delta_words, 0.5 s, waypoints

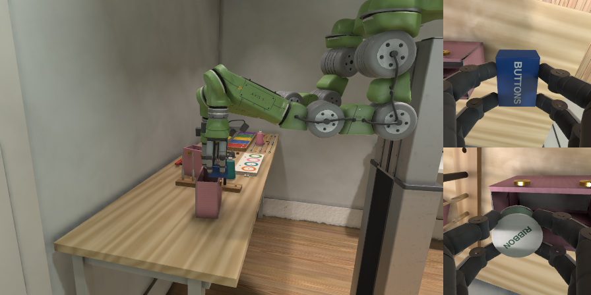R -33 313 1021, 2 97 26, -8 26 -96, 29, tips 19 -22 146, 18 23 146, -18 24 146, -18 -24 146. L -8 269 815, 0 100 0, -7 0 -100, 36, tips 18 26 146, 18 -26 146, -18 -26 146, -18 26 146. Base. Camera 487, 1 25 97, 100 -2 0

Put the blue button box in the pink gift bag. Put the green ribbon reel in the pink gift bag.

R right 1 down 86 near 1 close 15t499511497i501484495m501482493r501518494 L left 1 close 15t500488496i500517494m500517494r500483495 B500500500
